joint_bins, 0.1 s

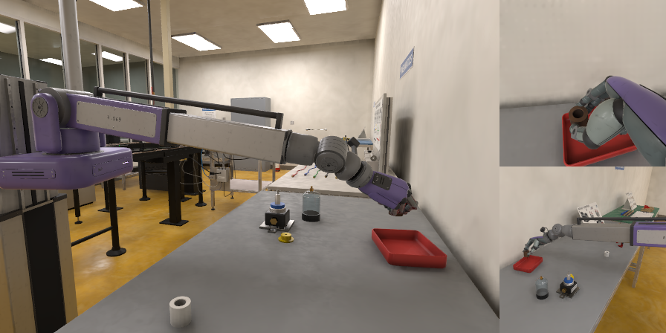R joints 14 81 281 34 -33 16, 959 -116 109, 40 57 -72, 82 -57 0, 26, tips 15 27 122, 24 68 123, 6 67 123, -8 28 65, -16 31 56. Torso joints 711. Base. Camera 642 -842 312, -7 99 -14, 100 7 -1

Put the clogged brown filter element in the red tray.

128 126 132 126 131 131 31 128 128 128 128 128 128 128 128 128 128 128 128 128 128 128 128 128 128 128
